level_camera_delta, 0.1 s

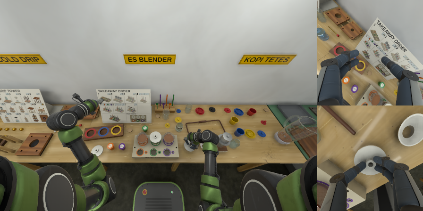R 232 857 308, 0 100 0, 82 0 -57, 16, tips 0 -18 145, 12 15 146, -12 17 147. L -365 531 414, -24 73 63, 76 -26 59, 51, tips 0 35 145, 12 -34 146, -12 -33 146. Base. Head 0 52. Camera 896, 0 78 62, 100 0 0

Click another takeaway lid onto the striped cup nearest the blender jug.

R499439501500500500485t500505499i500496499m500495498 L500500500500500500501t500500500i500500500m500500500
